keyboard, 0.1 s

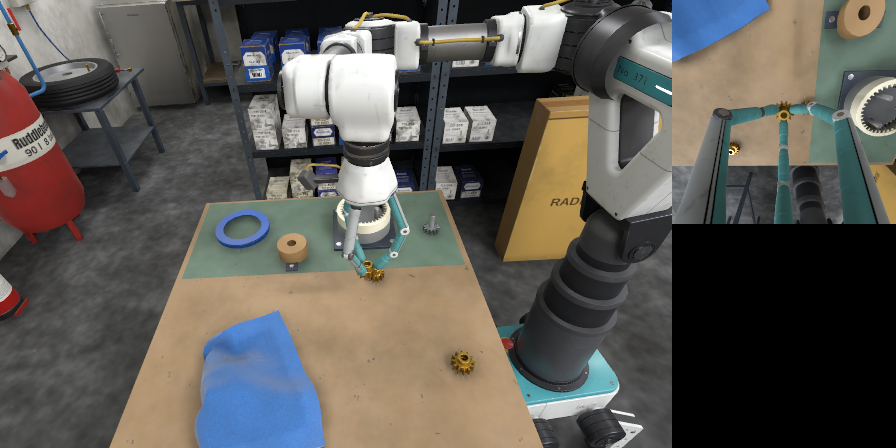R 25 464 443, 0 100 -1, 50 1 87, 20, tips 0 -15 199, 14 9 200, -15 8 200. Base. Camera 1374, -4 65 76, 100 6 0

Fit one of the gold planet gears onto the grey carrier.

> a4 r3 w23 x15
